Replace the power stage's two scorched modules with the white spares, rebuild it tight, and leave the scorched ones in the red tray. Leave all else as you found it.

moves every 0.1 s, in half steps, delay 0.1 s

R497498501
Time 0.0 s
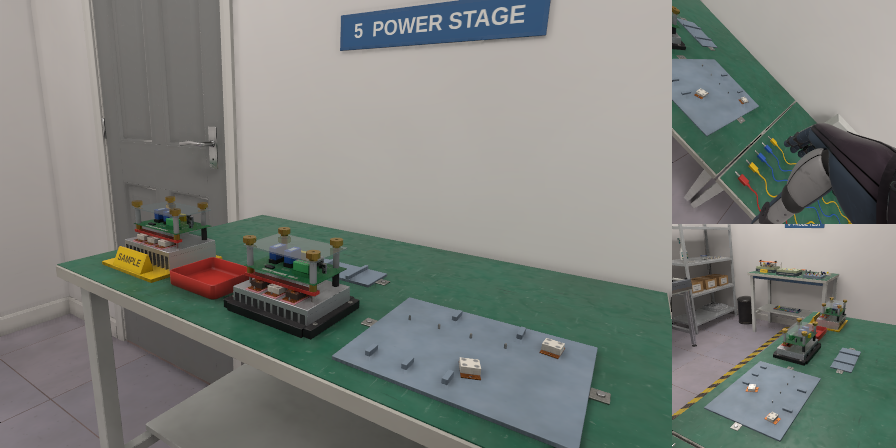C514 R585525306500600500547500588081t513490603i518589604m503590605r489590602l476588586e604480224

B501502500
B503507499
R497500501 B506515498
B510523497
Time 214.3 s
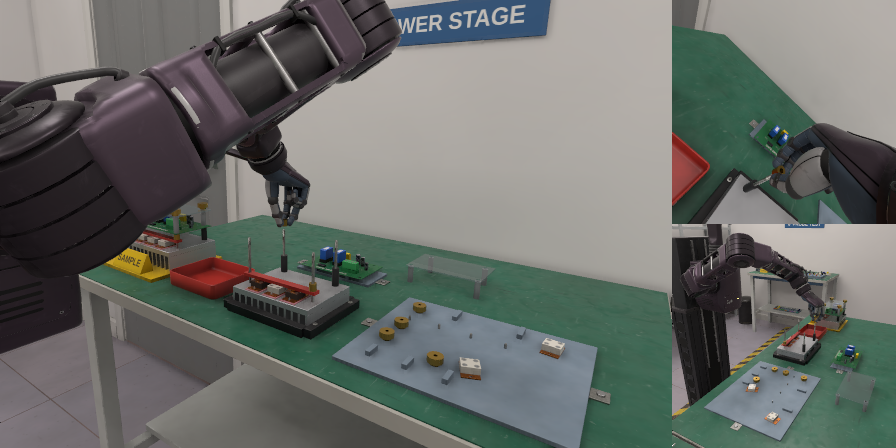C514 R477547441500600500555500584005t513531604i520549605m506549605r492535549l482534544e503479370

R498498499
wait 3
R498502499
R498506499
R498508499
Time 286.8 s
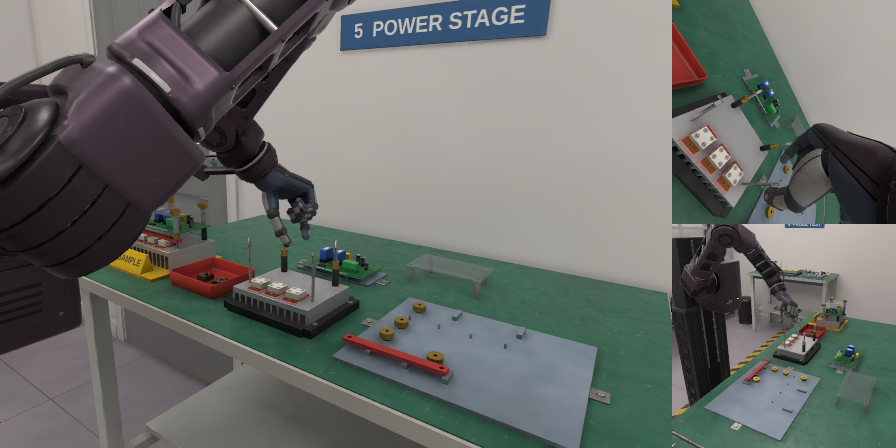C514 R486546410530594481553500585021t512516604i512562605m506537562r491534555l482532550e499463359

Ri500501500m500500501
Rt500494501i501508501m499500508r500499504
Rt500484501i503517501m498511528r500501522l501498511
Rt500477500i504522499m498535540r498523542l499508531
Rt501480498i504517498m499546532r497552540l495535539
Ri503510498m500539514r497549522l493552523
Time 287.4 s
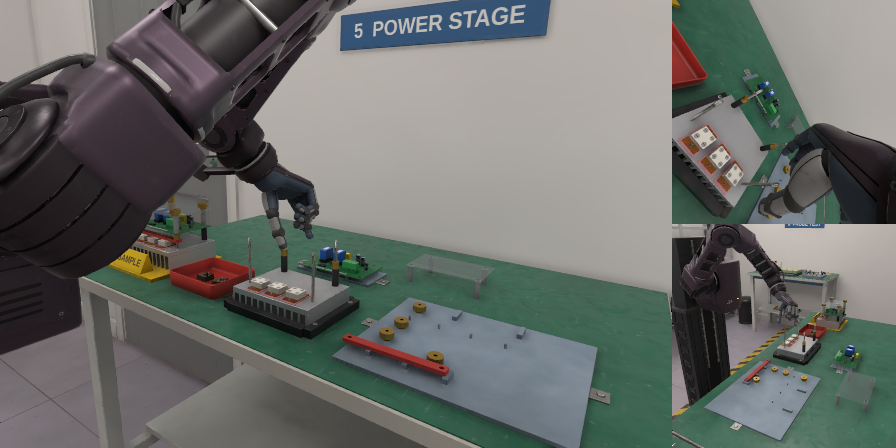C514 R486546410530594481553500585050t512501606i515579606m504547592r491536581l483531565e499463360

Rm500522502r501529504l496542505
Rm500510499r501513499l499521496
Rr501508499l501508497
R507496492501500503500t500511501i500488501m500489500r500490499l501492503
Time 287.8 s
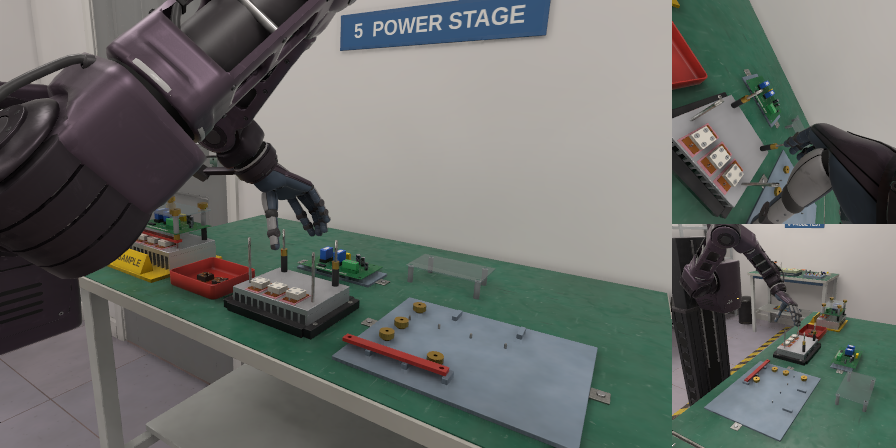C514 R486546410530594481553500585081t513490603i518589604m503587606r489584603l476581589e499463360

R521490480503502506500m500488500r500490499l500490504
R539484465507502511500t500514501i500488500m500489500r500490499l500489503
R552484456511502513500t500511500i500490500m500489500r500488500l499488500e556502413
R554496453511502516500t499511500i500489500m500488500r500487500e559512407
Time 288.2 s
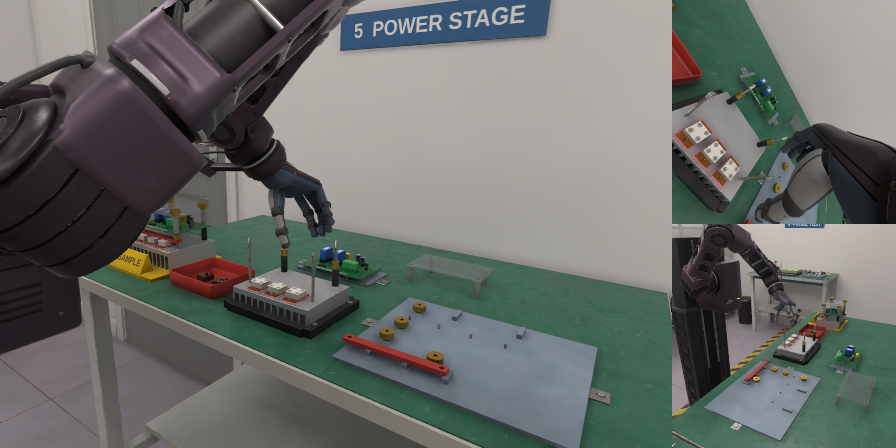C514 R490544407526595483553500585062t513502605i518576606m503577605r490577602l477572593e504463353

R546512458510500515500t500511500i500489500m500488500r500488500e562532418
R545534459510500518500t500510500m500494500r500495500l500499499e578570419
R552554456513502522500t500503500i500494500m500494500r500495500l500499500e593614402
R560568450517502526500t500504500e589646376
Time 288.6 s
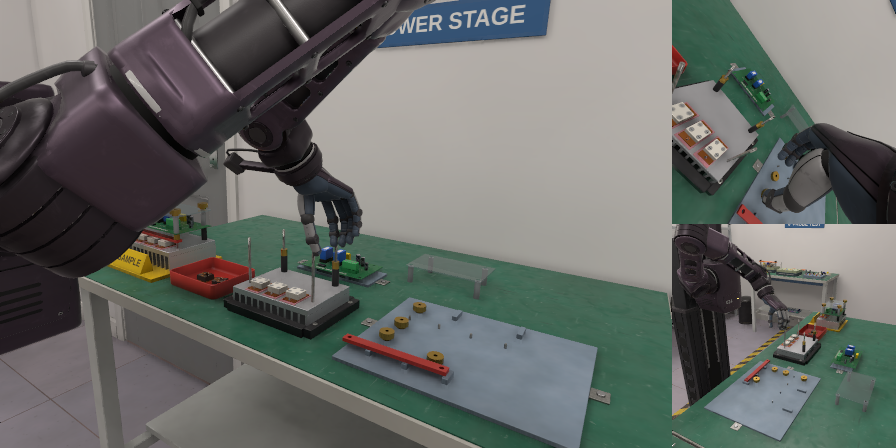C514 R498545399517598490553500585038t513514605i518564606m503564606r490564602l477563592e517469336

R562574446519502527500t500503499i500497499m500498499e566656360
R558570449516502524500t500509498i500495499m500497499e534638364
R551562453514504520500t500501500i500501500m500499500e507614381
R542550464510504515500i500502500e495582411
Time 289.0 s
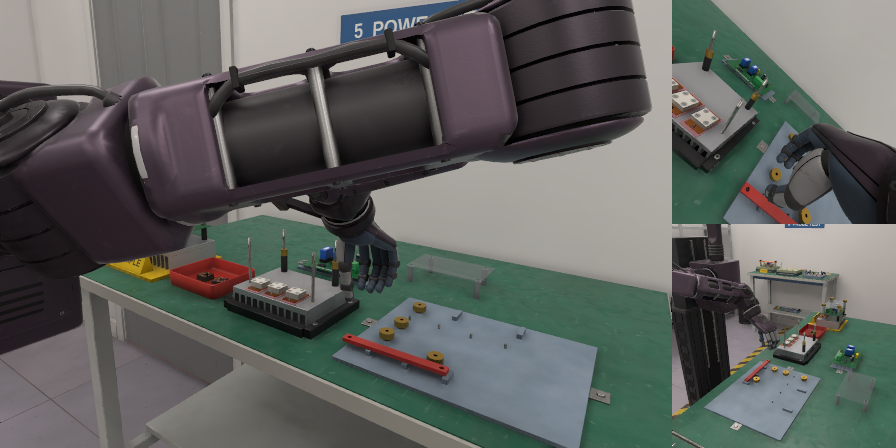C514 R511560389497600502554500584026t513520604i518558605m504560605r490560602l477562592e531497311

R531538474507502511500e491554432
R519524483506500506500e490530462
R508512491e494516475
hold
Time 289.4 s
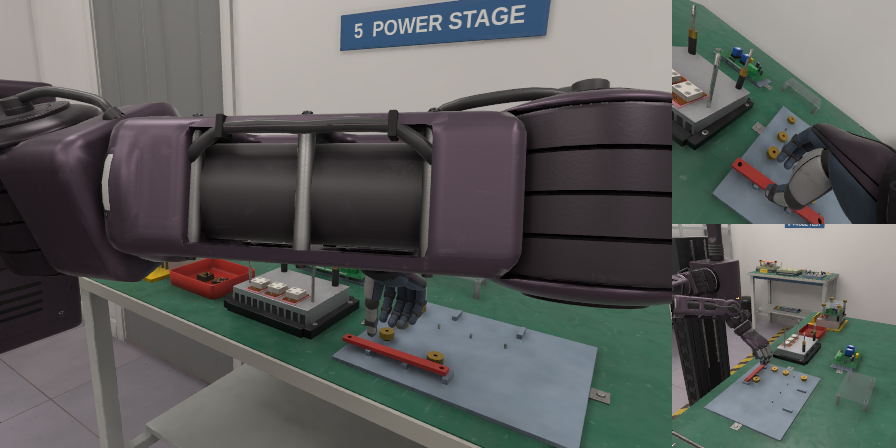C514 R517568383489599507555500583028t513519605i518560605m504559605r490560602l477562592e529510297

hold
hold
hold
R499516502499498502500
R499532502
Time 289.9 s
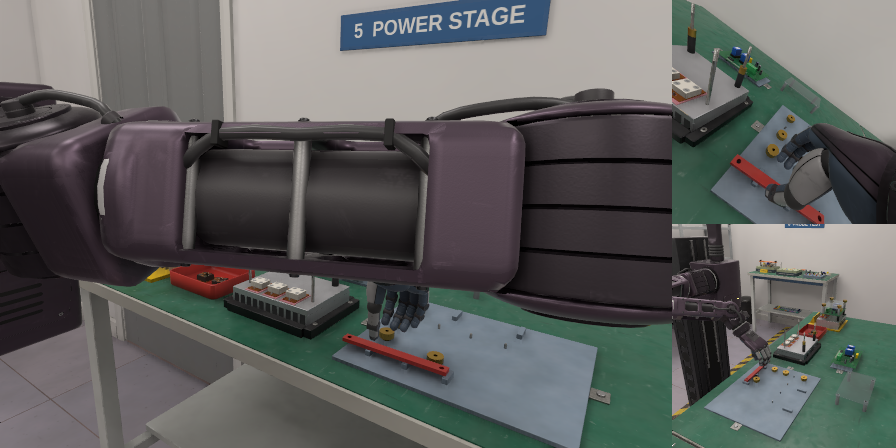C514 R518569383489599508555499583028t513519605i518560605m504559605r490560602l477562592e529510296

R499540502500498500500
R499534502
R498520499
R498508499
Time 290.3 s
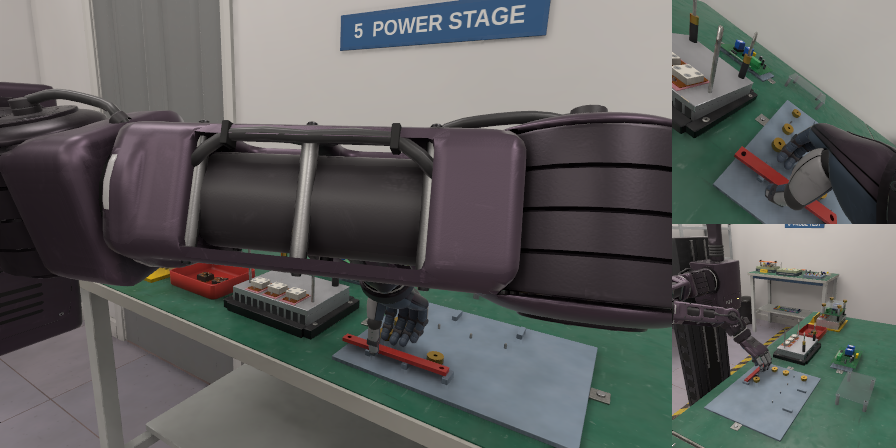C514 R518575383488599508554500584028t513519605i518560605m504559605r490560602l477562592e529512298

hold
Rt500506500i500496501m500495500r500495500l500495500
hold
Ri500495500m500495500r500495500l500495500
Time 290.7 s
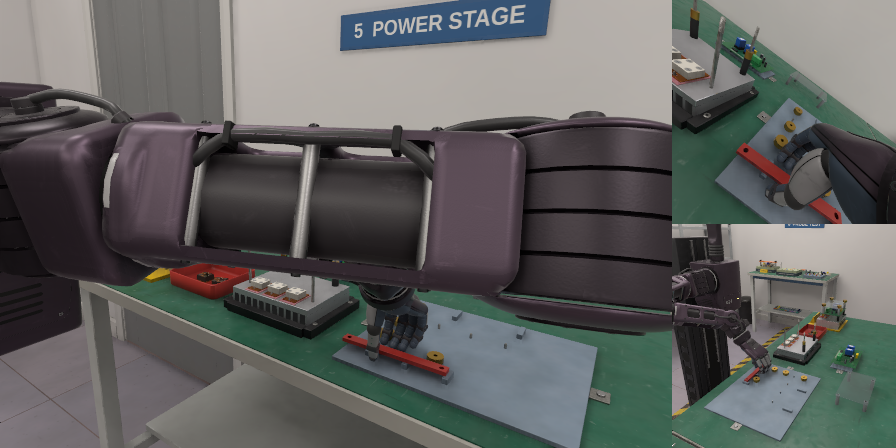C514 R518576383488599508554500584026t513520605i518559605m504558605r490559602l477561592e530512298

Rt500505500i500493500m500495500r500495500l500495500
Rt500505500i500493500m500495500r500495500l500495500
Rt500505500i500494500m500495500r500495500l501495500
Rt500503499i500497499m500499499r500493500l501493500
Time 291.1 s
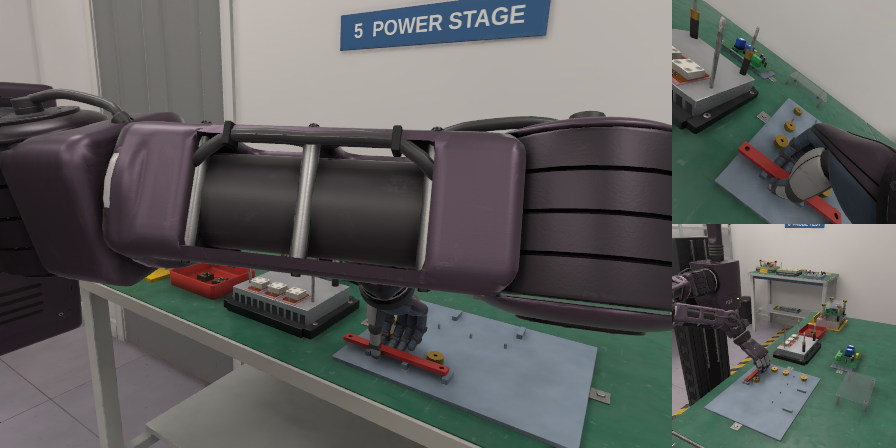C514 R518576383488599508554500584013t513526605i518553606m504552606r490553602l476555592e530512298

Rt501511496i499494497m500498498
Rt502518493i499491496m500497498r500498499
Rt502520492i499490496m500496498r500497499l500499500
Ri500489496
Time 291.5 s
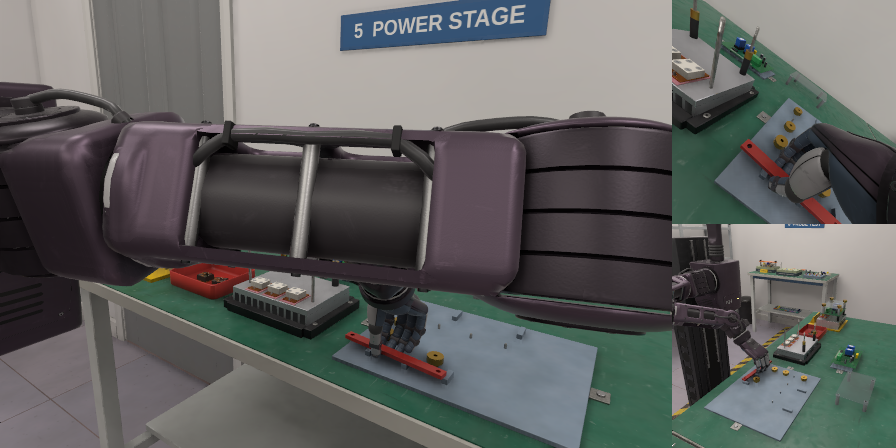C514 R518576383488599508554500584010t514528604i517551605m503550605r489548603l477547592e530512298

Rt500518493i500488496m500495498r500498499
Rr501497499
hold
hold
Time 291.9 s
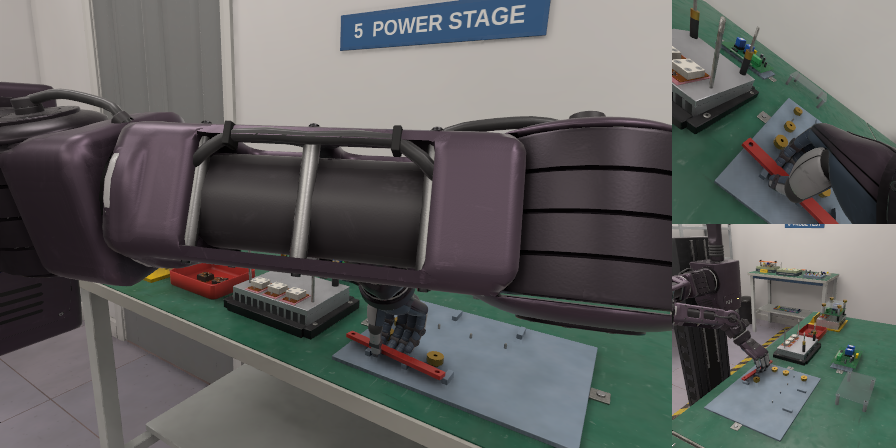C514 R518576383488599508554500584009t514529604i518551606m503550604r490548602l477547592e529512298

R499490502
R499478502
R496464502
R490452506500498500500
R479434516500496500500
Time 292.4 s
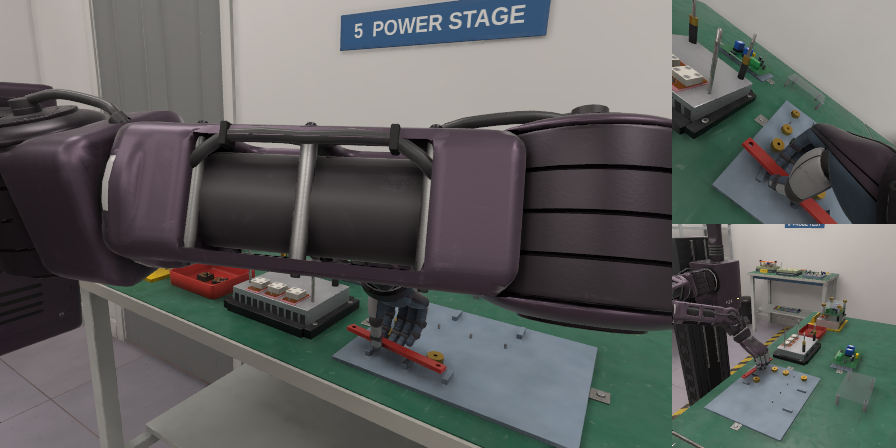C514 R518573383488599508554500584009t514529604i518551606m503550604r490548602l477547592e529512297

R468420527t498518493m501496499
R457410537500496500500e507456544
R448406544500494500500e506442552
R436414553500494500500
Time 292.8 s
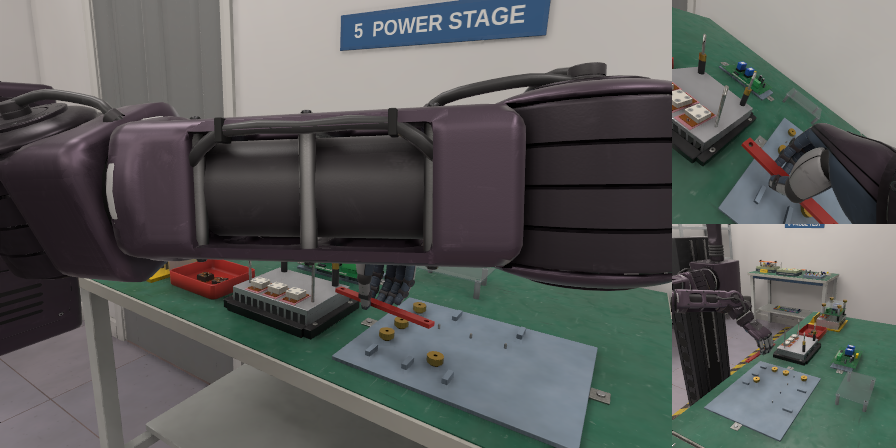C514 R513558387488599508553500585009t513529604i518551606m504550605r490548603l477547592e530506301

R425430560500494500500
R415454568500494500500
R411472575500492500500
R409488576500494500500e479458622
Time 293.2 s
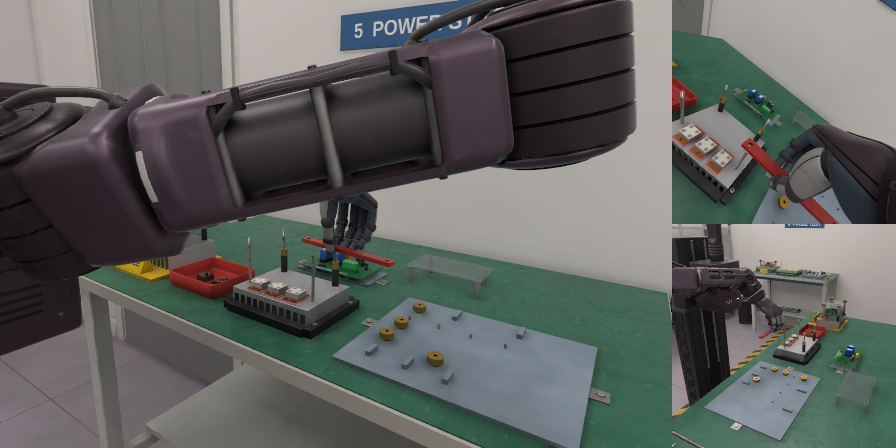C514 R501545397488599507549500587009t513529604i518551606m504550605r490548603l477547592e530494318

R412494574500494500500e470464617
R421498563e468474602
R434500552502496501500e469486579
R450504538
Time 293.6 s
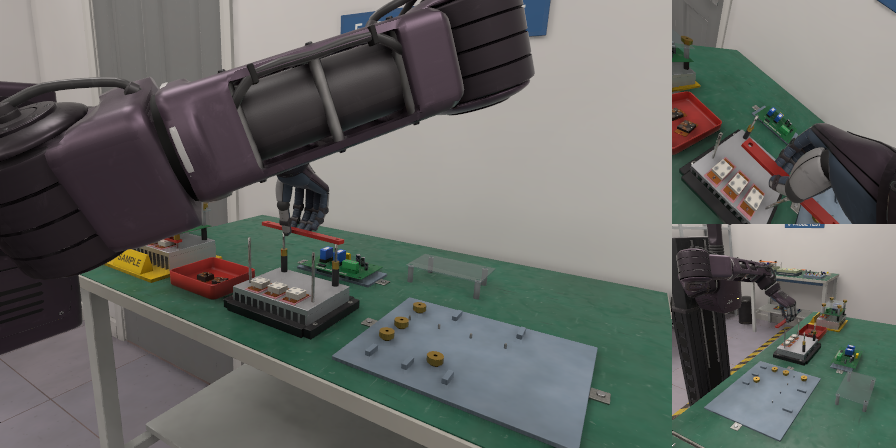C514 R483542413488599506546500589009t513529604i518551606m504550605r490548603l477547592e525487341

R465510528t499517493m500495498r500496498
R479522516500498500500
R491530507
R497524501
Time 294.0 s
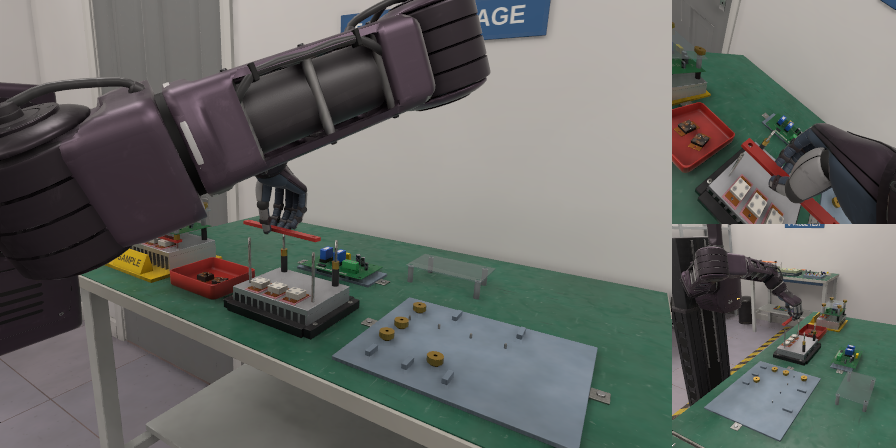C514 R475544418487599507545500589009t513529604i518551605m504550605r489548602l477547592e521487351

hold
hold
hold
hold
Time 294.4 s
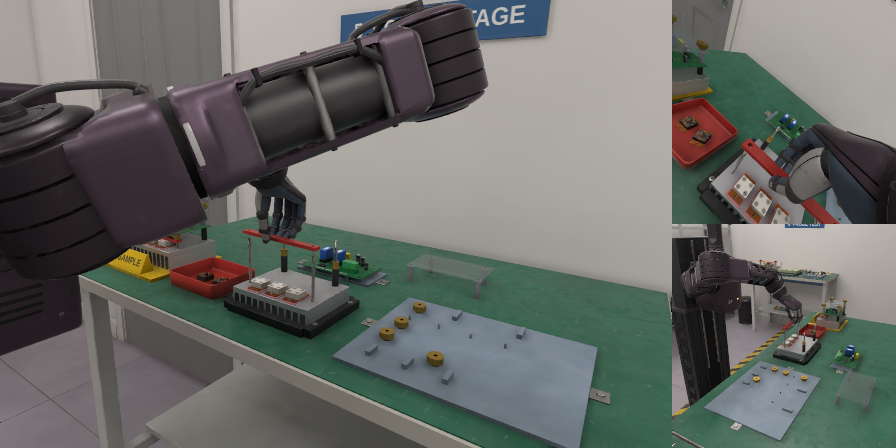C514 R475548419487599506544500590009t513528604i518550605m504549605r489547602l477547592e521489352

R497500501501500498500
R497502501505500496500
R497506501505498496500
R497506501
R498506499501500498500
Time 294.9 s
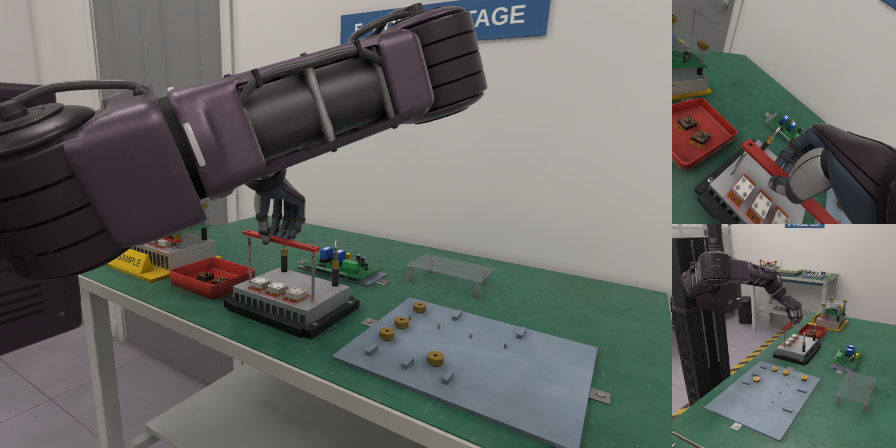C514 R475549419489599508543497590009t513528604i518550605m504549605r489547602l477547592e521489353

R498504499
R498504499
R497504501
R497506501
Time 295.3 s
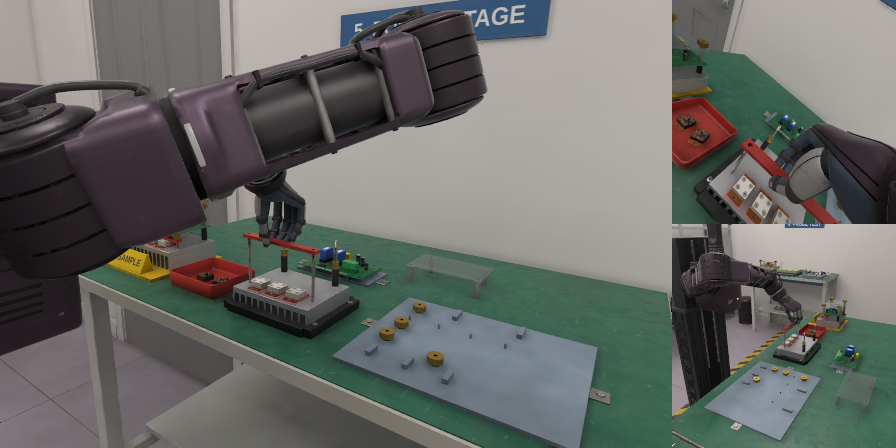C514 R475549419490599509543497590009t513528604i518550605m504549605r489547602l477547592e521490353

hold
R498504499
R498504499
R498506499
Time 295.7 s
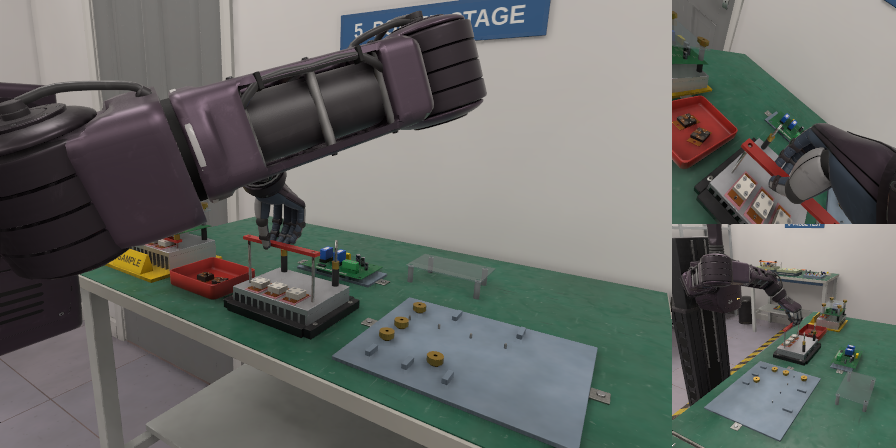C514 R475551419490599509543497590009t513528604i518550605m504549605r489547602l477547592e521491353

R497506501
hold
hold
Rt498517494i500490497r501496498
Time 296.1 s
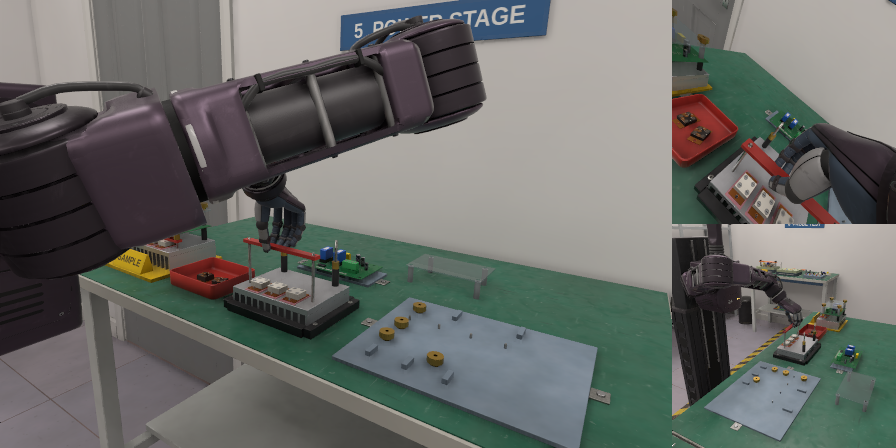C514 R475552419490599509543497590009t513528604i518550605m504549605r489547602l477547592e522492354

hold
hold
R497500501
R497502501
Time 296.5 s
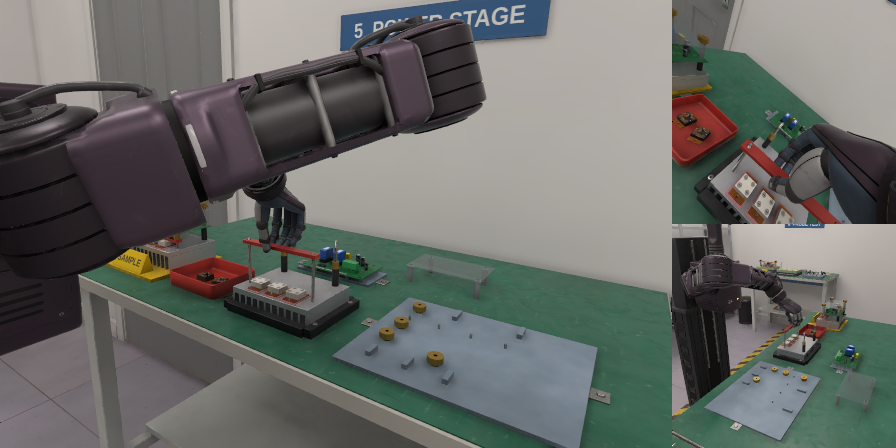C514 R475552419490599509544497590009t513528604i518550606m504549605r490547602l477547592e522492354

R497504501
hold
R496502500
hold
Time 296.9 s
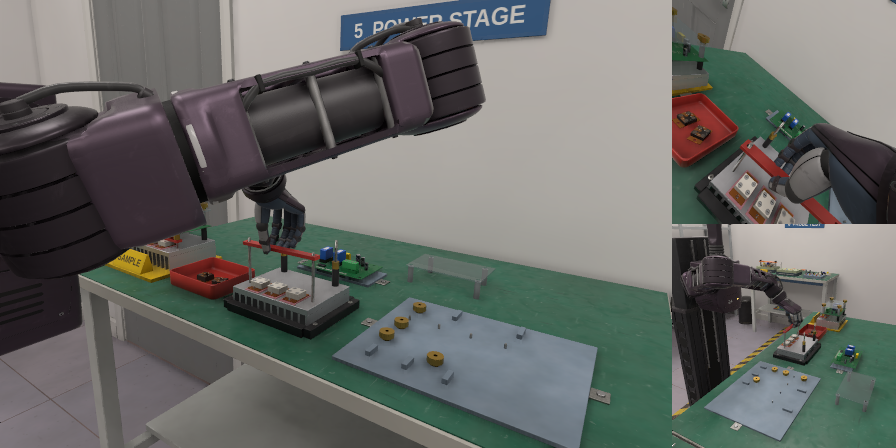C514 R475552419490599509544497590009t513528604i518550606m504549605r490547602l477547592e522492354

R497500498
R498500496
hold
R499502497
hold
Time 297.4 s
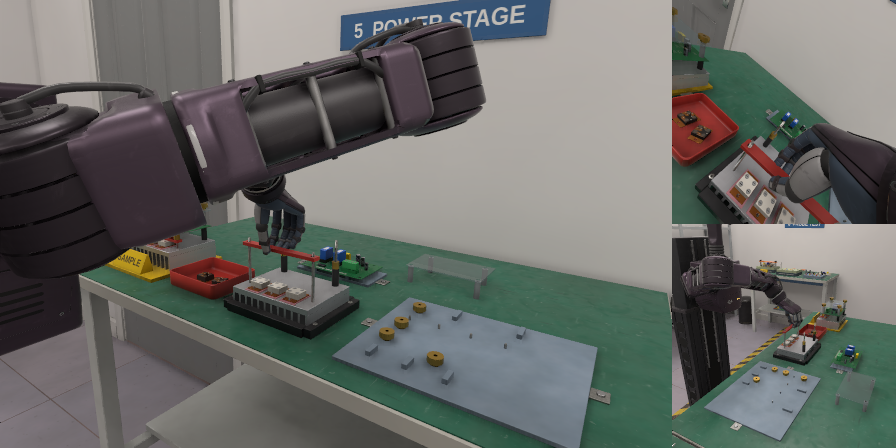C514 R475553419490599509544496590009t513528604i518550606m504549605r490547602l477547592e522492354

R500502500
R499502502
hold
R496500502
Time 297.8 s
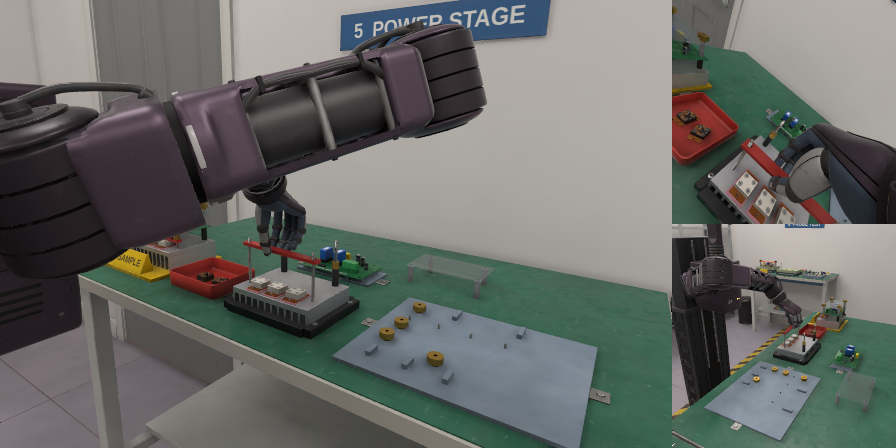C514 R475553419489599509544497590009t513528604i518550606m504549605r490547602l477547592e522493354

hold
R495502501499500497500
R497506498496500495500t499518493i499490496m500496498r500497499
R498510499495500492500
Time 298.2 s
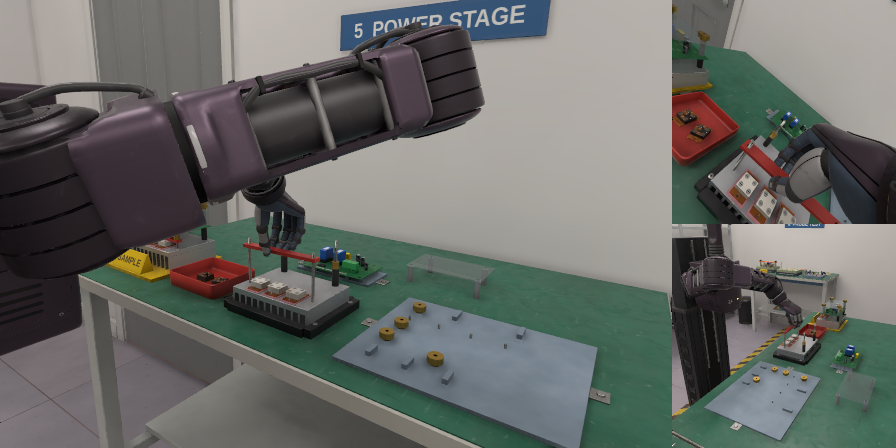C514 R475553419490599508544497590009t513528604i518550606m504549605r490547602l477547592e522493354

R498510499
R498510499
R498510499
R498512499e501502503
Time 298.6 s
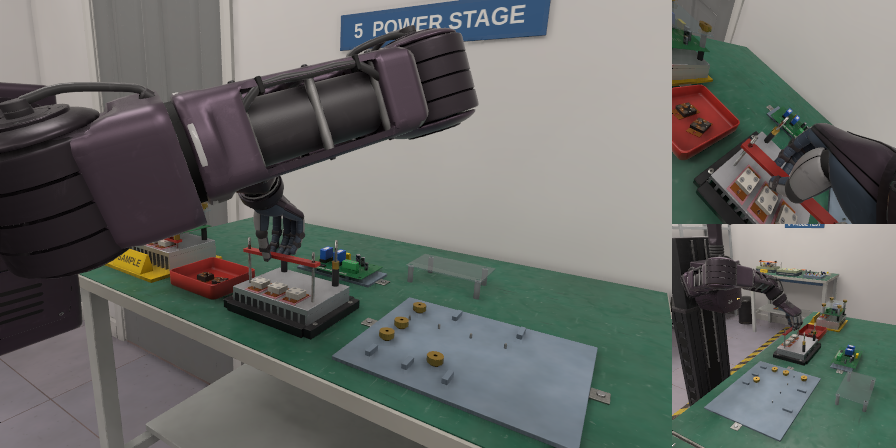C514 R475556419493600507543497590009t513528604i518550606m504549605r489547602l477547592e521493356

R497512501
R497512501
R498512499
R498510499
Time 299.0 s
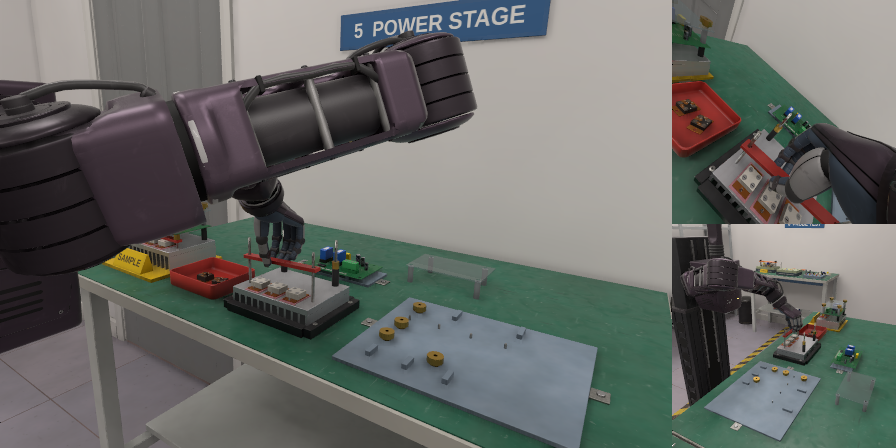C514 R475558419493600507543497590009t513528604i518550606m504549605r489547602l477547592e521494357

R498510499
R497510501
R497512501
R498512499
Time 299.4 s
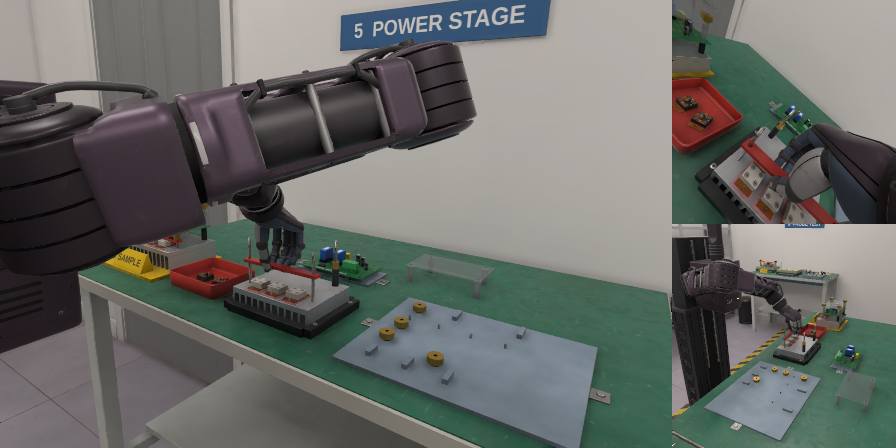C514 R475560419493600507543497590009t513528604i518550606m504549605r489548602l477547592e521496357

R498510499
R498510499
R497510501
R497512501
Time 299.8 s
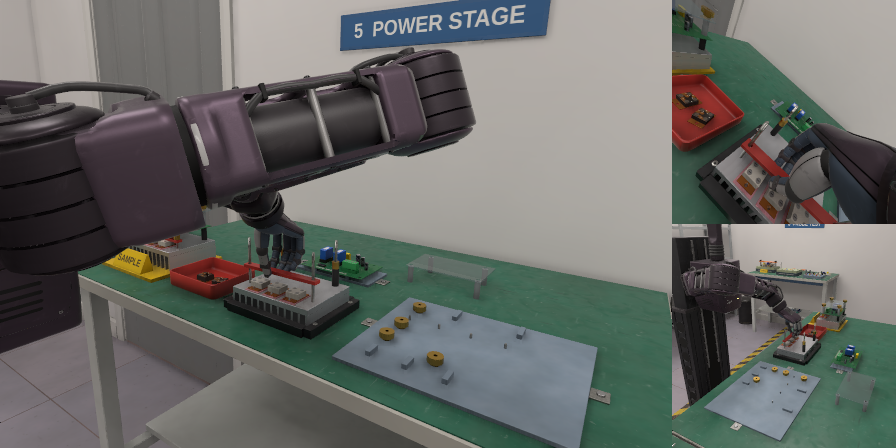C514 R475563419493600507543497590009t513528604i518550606m504549605r489548602l477547592e521497358

R498512499
R498512499
R498510499
R497508501t499509497i499495498m500498499r500498499
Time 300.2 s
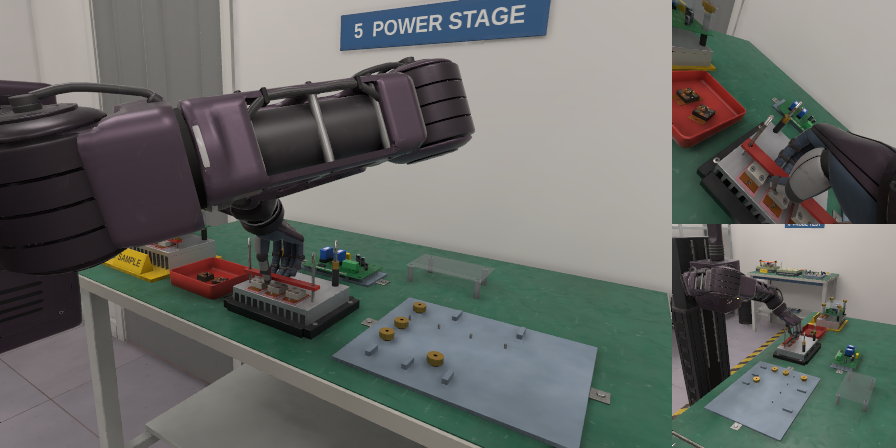C514 R475565419493600507543497590009t513528604i518550606m504549605r489548602l477547592e521499358

R497506501t500499500i500499500m500499500r500499500
R498500499t500498500i500502500m500502500r500502500l500502500
Rt500496500i501504500m500504500r500505500l500505500
R498494499t499492500i500509500m500510500r500510500l500511500
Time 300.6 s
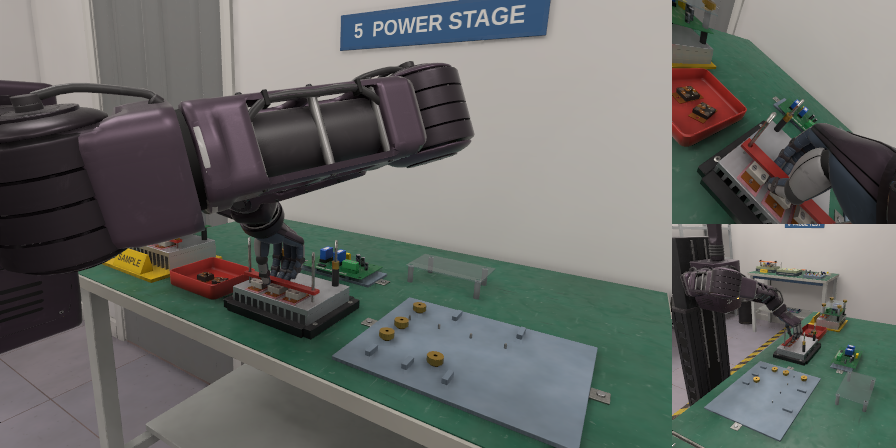C514 R475566419493600506543497590012t513526605i518551606m504550605r489548602l477548592e521500359

Rt499491500m500508500r500510500
Rt499492500r500507500l500508500
Rt500498500i499501500l500505500
Rt500501500
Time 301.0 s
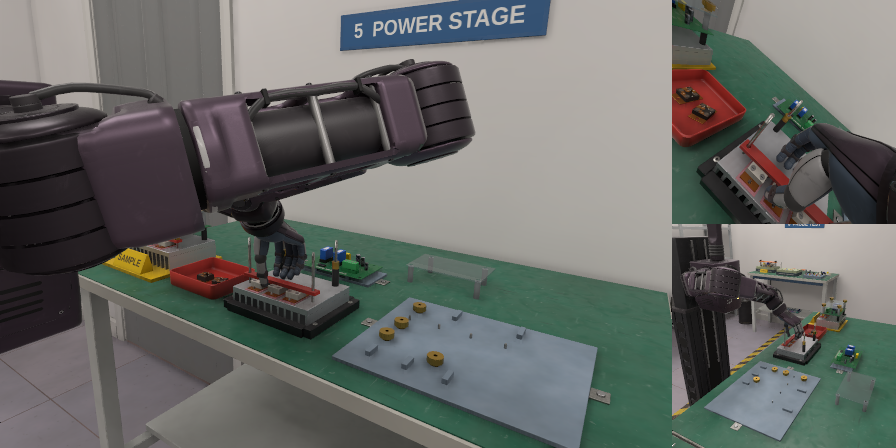C514 R475565419493600507543497590029t513518604i518560606m504559605r489559602l477558592e521500358

hold
hold
Rt500501500
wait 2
R497478501
R497456501
R497432501
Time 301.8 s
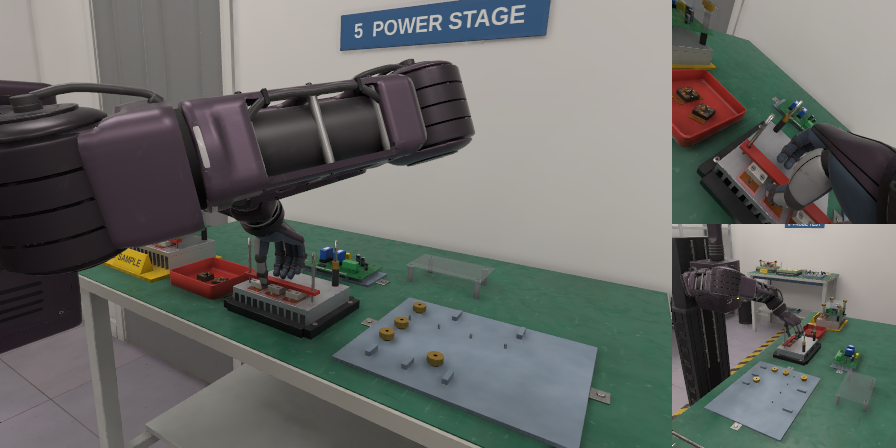C514 R475564419493600506543497590028t513519605i517560606m504559605r489560602l477561592e521499358

R497424498
R497424498e493446480
R497438501
R497462501
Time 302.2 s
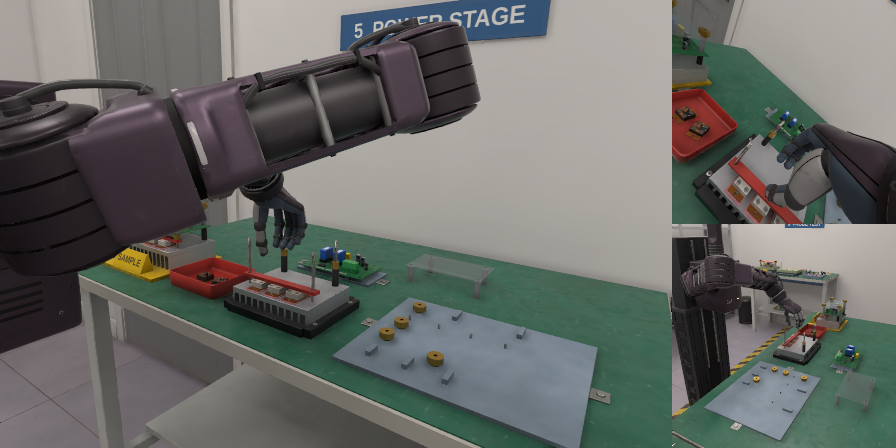C514 R475551419493600507543497590028t513519605i517560606m504559605r489560602l477561592e521490355

hold
hold
hold
hold
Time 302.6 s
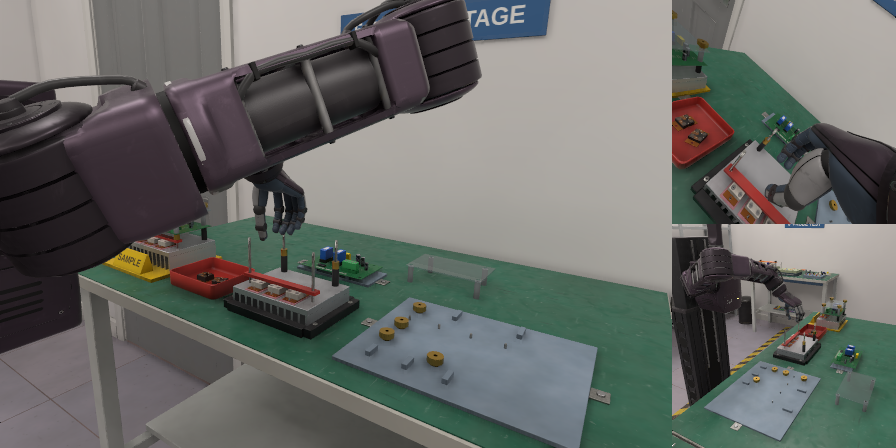C514 R475546419493600507543497590028t513519605i517560606m504559605r489560602l477561592e520487354

hold
Rt500497501i501504501m500502501r500499500
Rt500488502i501514502m500510502r501489494l501495499
Rt500478500i502522500m501520501r502478480l504480490
Rt500476498i502521498m501525500r502476464l506472474
Rt500482497i501515497m501520499r502487462l504479463
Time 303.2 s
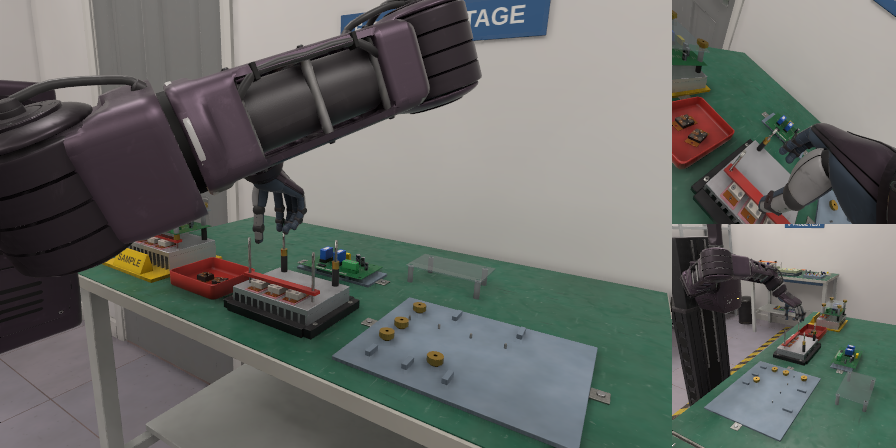C514 R475546419493600507543497590052t513507606i519574608m504570607r489547594l478553589e520487354

Rr501496478l502492471
Ri500503499m501504499
Rr500500498l500501496
R500498500t500505501i500495501m500494499r500501497l500501498
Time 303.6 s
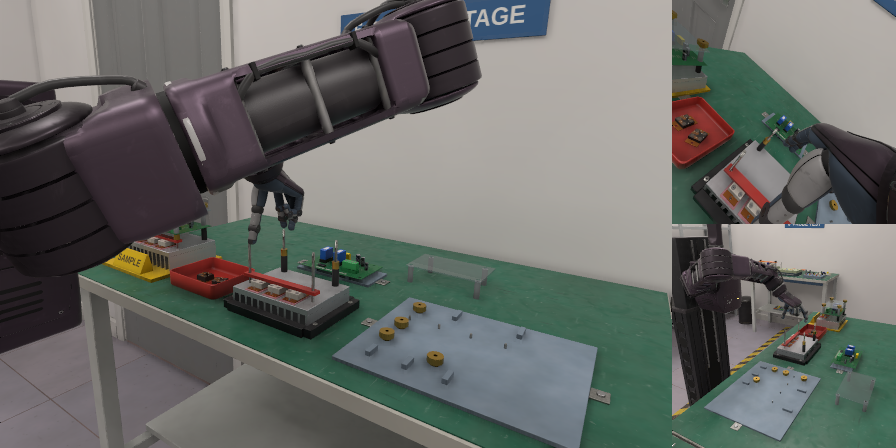C514 R475546419493600507543497590081t513490603i520589604m505589606r492533558l482532552e520487354

R514494504500502500500t500511501i500488501m500488500
R528490507498504499500t500515501i500487500m500488500
R547488511495506497500t500512500i500490500m500488500
R559488514494510494500t500511500i500489500m500488500
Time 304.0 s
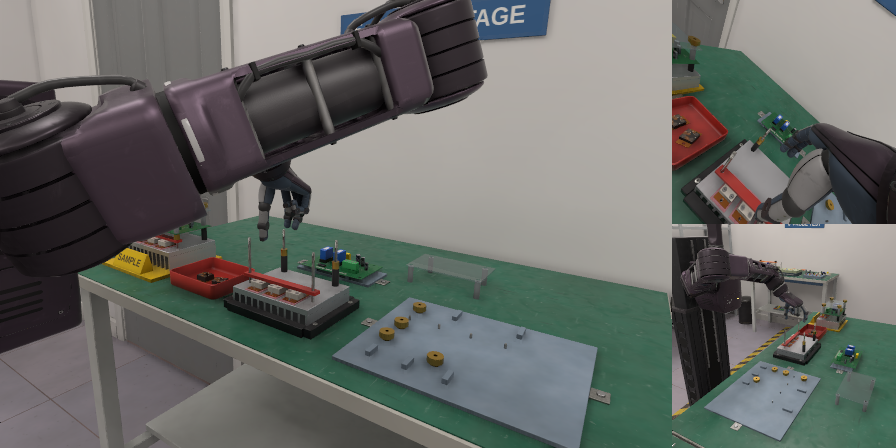C514 R479545420493600506545498589061t513503605i520575605m505577605r492534556l482533550e521487352

R570490516494512494500t500512500i500488500m500488500
R571496514495512492500t500513500i500489500m500488500
R565504513494510494500t500503500i500500499m500499500
R556510512496508495500t501508499i500497500m500496499r500500498l500500499e504504493
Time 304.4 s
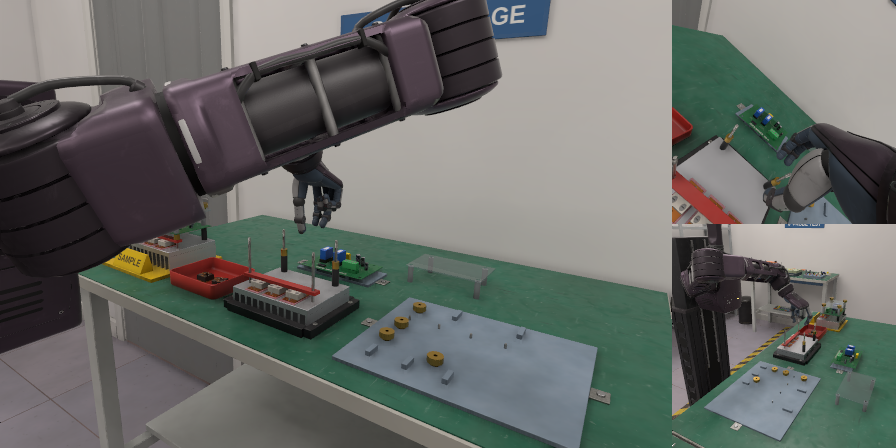C514 R493544423497600502551499586033t513516605i520562606m505562605r492534556l482533550e523487348

R542510511498506496500t500503500i500496500m500496500r499500500l500499500
R530508508498506496500l500499500
R517504503t500504500m500498500l501500500
Rt501512497i500495499m500495498r500500498l500501498
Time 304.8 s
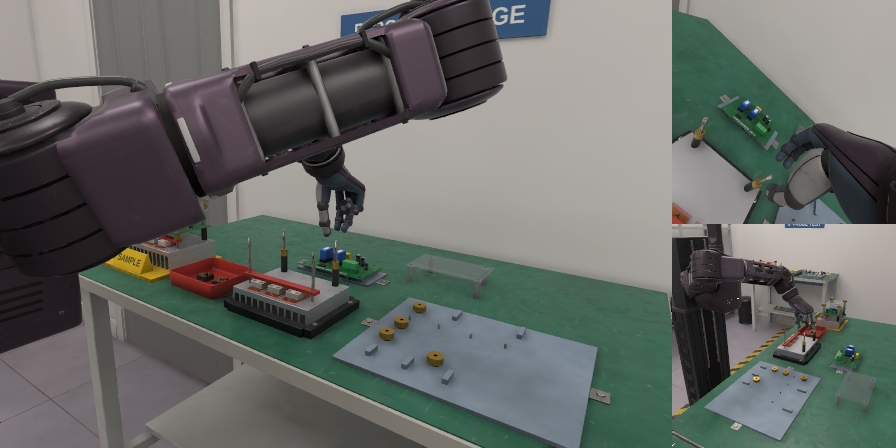C514 R501546424500600500555500583027t513520605i520559605m505559605r491534555l482532550e523488347

Rt500499500i500499500m500499500r501500500l500501500
Ri500501500
Rt499494501m500502501r500500501
hold
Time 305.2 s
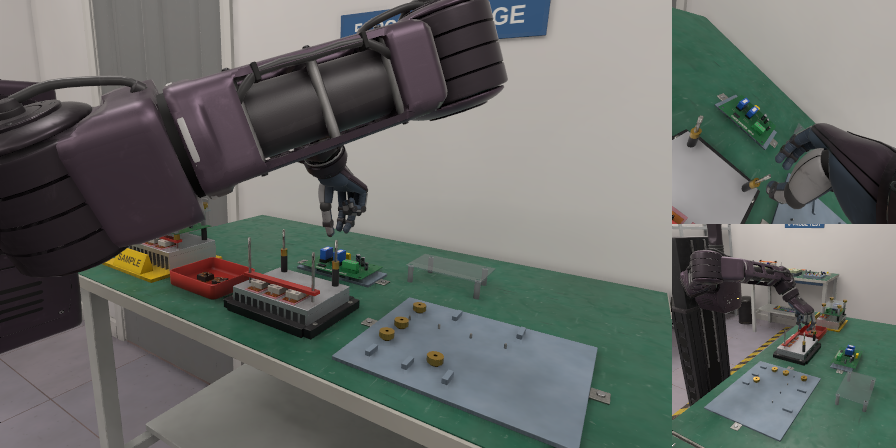C514 R502546424500600500555500583024t513521604i520558605m505558605r492534555l482533550e523488347

hold
R497518501
R496540502
R497558501
R497560501
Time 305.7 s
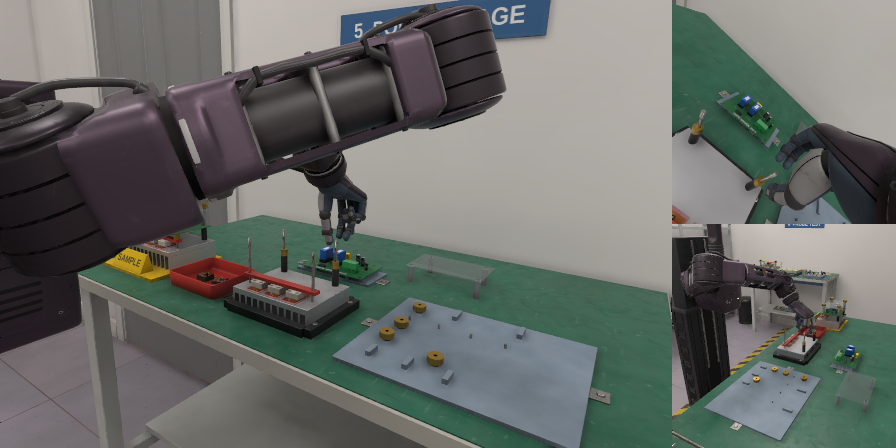C514 R502551425500600500555500583026t513520604i520559605m505558605r491534555l482533550e524490348

R497552501
R497540501
R498522499501500498500
hold
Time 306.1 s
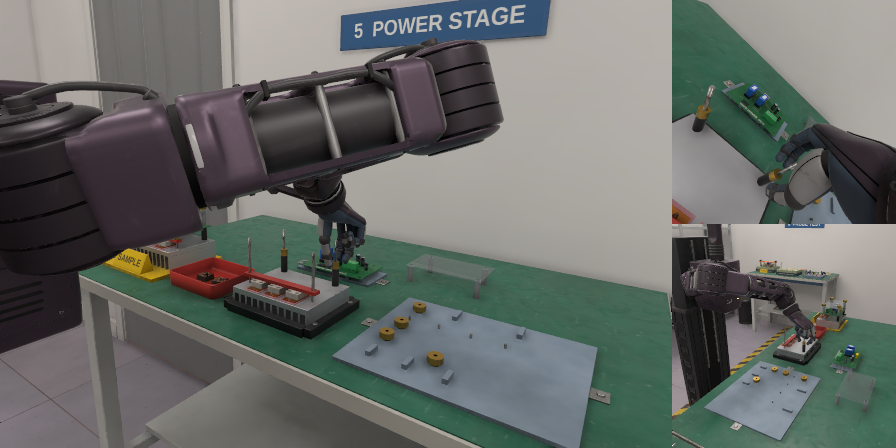C514 R502559425500600500555501583026t513520604i520559605m505558605r491534555l482533550e525496350

hold
Rt500505500i500496500m500495500
R497500501
Ri500496500m500495500
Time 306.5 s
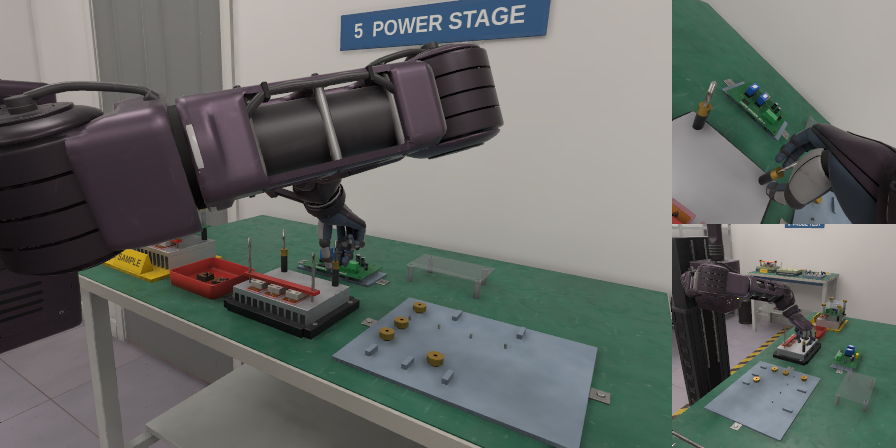C514 R502561425500600500555500583021t513523604i520557605m505556605r491534555l482533550e525497350

Rt500504500i500495500m500495500
Rm500495500
Rt500504500i500495500m500495500
Rt500504500i500495500
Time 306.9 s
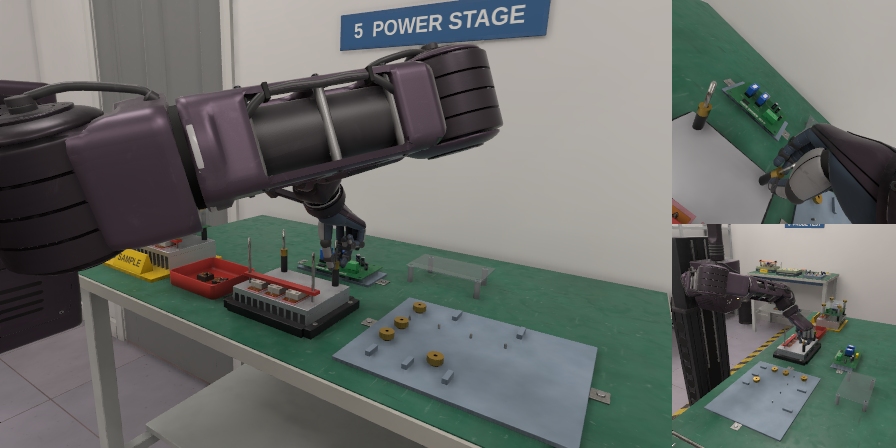C514 R502561425500600500555500583011t513527604i520551605m505550605r491534555l482533550e525497350

Rt500501500i500499500
Rt500504498i500499499m500497498r500500499l500500499
Rr500500497l500500498
Rt501506499i500497499m500497499
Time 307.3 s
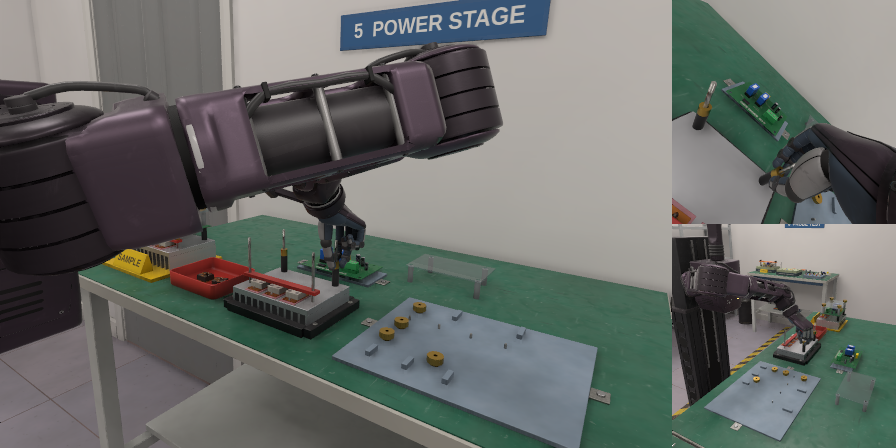C514 R502561425500600500555500583007t513529604i520549605m505547605r492534555l482533549e525497350

Rl501500498
Rr500501498l501500498
hold
Rr500501498l500501498
